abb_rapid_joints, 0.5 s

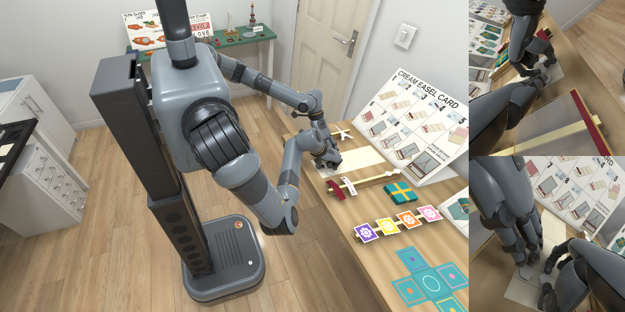R joints 20 18 -57 91 -10 -75 76, 531 -24 0, 1 0 -100, 98 -18 1, 5, tips 17 30 107, 25 59 108, 6 45 63, -14 43 56. L joints 38 44 -59 94 64 -55 -29, 550 111 9, 4 21 -98, -24 95 19, 28, tips 58 -103 74, 33 -143 96, 6 -153 101, -22 -144 97. Torso joints 717. Base. Camera 38 -568 778, 13 68 -72, 96 -26 -8
T_ROB_R: MoveAbsJ [20.5,18.1,-56.7,91.2,-9.7,-75.1,75.6], vmax, fine, tool0;
T_ROB_R: g_MoveTo 5.1;
T_ROB_R: Set_thumb [16.7,30.3,107.4];
T_ROB_R: Set_index [25.0,58.7,108.5];
T_ROB_R: Set_middle [5.6,45.1,63.5];
T_ROB_R: Set_ring [-13.6,43.1,55.9];
T_ROB_L: MoveAbsJ [38.3,43.9,-58.9,94.0,63.8,-54.7,-28.8], vmax, fine, tool0;
T_ROB_L: g_MoveTo 28.2;
T_ROB_L: Set_thumb [58.4,-103.1,74.0];
T_ROB_L: Set_index [33.3,-142.7,96.3];
T_ROB_L: Set_middle [5.6,-152.9,101.0];
T_ROB_L: Set_ring [-21.9,-144.2,96.6];
Set_torso [717.0];
Set_base [0.0,0.0,0.0];

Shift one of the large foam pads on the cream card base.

T_ROB_R: MoveAbsJ [20.5,18.0,-56.7,90.8,-9.6,-74.9,75.6], vmax, fine, tool0;
T_ROB_R: g_MoveTo 9.7;
T_ROB_R: Set_thumb [16.7,26.7,107.5];
T_ROB_R: Set_index [25.1,62.7,108.7];
T_ROB_R: Set_middle [5.6,45.1,63.4];
T_ROB_R: Set_ring [-13.5,43.1,55.8];
T_ROB_L: MoveAbsJ [38.7,43.5,-59.3,93.4,63.5,-55.4,-28.5], vmax, fine, tool0;
T_ROB_L: g_MoveTo 25.9;
T_ROB_L: Set_thumb [58.7,-102.9,74.2];
T_ROB_L: Set_index [32.8,-142.7,96.0];
T_ROB_L: Set_middle [5.6,-149.4,105.6];
T_ROB_L: Set_ring [-21.9,-144.8,96.0];
